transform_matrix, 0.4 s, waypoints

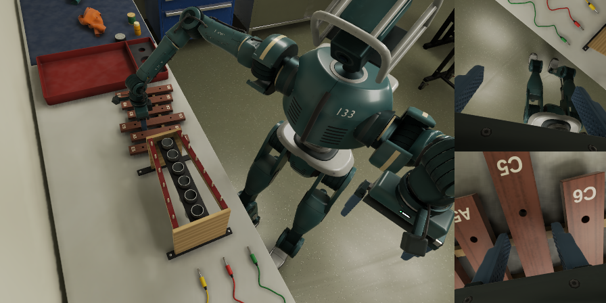R 281 -606 27, 0 0 -100, -50 -87 0, 52. L 401 249 523, 0 0 -100, 0 -100 0, 110. Base. Camera 776 146 1029, -50 -32 -80, -65 76 10
right matrix: 0.866 -0.500 -0.005 0.281 -0.500 -0.866 -0.001 -0.606 -0.004 0.003 -1.000 0.027; gripper: 0.052
left matrix: 1.000 0.000 0.000 0.401 0.000 -1.000 0.000 0.249 0.000 0.000 -1.000 0.523; gripper: 0.110
base: 0.000 0.000 0.000

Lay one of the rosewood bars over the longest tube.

right matrix: 0.870 -0.492 -0.005 0.280 -0.492 -0.870 -0.001 -0.606 -0.004 0.003 -1.000 0.027; gripper: 0.028
